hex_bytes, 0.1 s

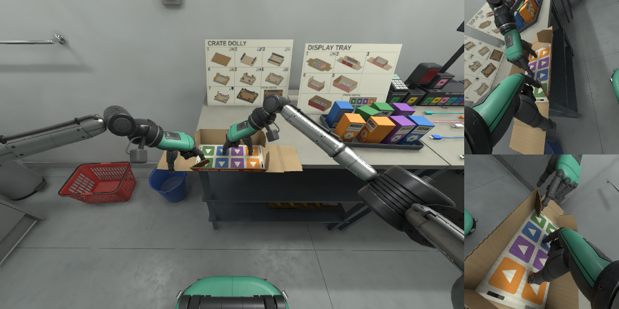R 19 421 396, 0 100 5, -100 0 2, 57, tips 15 -2 125, 14 96 126, 6 44 73, -10 41 65, -21 40 58. L -142 390 312, 0 100 0, -89 0 -45, 60, tips 15 5 125, 15 -98 125, 6 -43 74, -10 -40 66, -21 -39 59. Base. Head 0 38. Camera 437, 0 74 68, 100 0 0

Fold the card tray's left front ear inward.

8008008008008008006E08008008008008008008008007F380080080080080080083980A8008008008005C18008008007FD7F47FB800800800800800800800800800800800800800800
